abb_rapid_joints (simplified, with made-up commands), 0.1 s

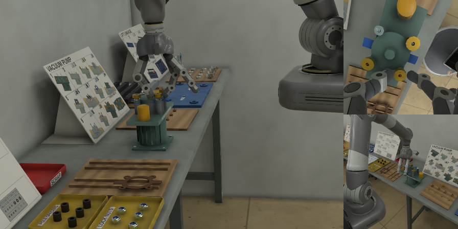R joints -36 21 -16 109 -9 60 150, 523 189 187, 0 -1 -100, -86 -51 0, 26, tips 0 -26 176, 30 110 168, 0 23 179, -30 111 168. Torso joints 724. Base. Camera -160 1557 541, 41 -87 -27, -91 -41 -6
MoveAbsJ [-36.0,20.6,-16.2,108.9,-9.3,60.2,149.7], v10, fine, tool0;
g_MoveTo 25.8;
Set_thumb [0.0,-26.4,175.8];
Set_index [30.3,110.2,168.1];
Set_middle [0.0,22.7,178.6];
Set_ring [-30.3,110.8,167.6];
Set_torso [723.6];
Set_base [0.0,0.0,0.0];

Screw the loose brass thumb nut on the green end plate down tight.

MoveAbsJ [-31.9,20.1,-11.3,109.0,-11.5,60.0,126.2], v200, fine, tool0;
g_MoveTo 25.6;
Set_thumb [0.0,-26.1,175.7];
Set_index [30.3,121.7,159.5];
Set_middle [0.0,23.0,178.5];
Set_ring [-30.3,121.9,159.0];
Set_base [0.1,0.0,0.0];
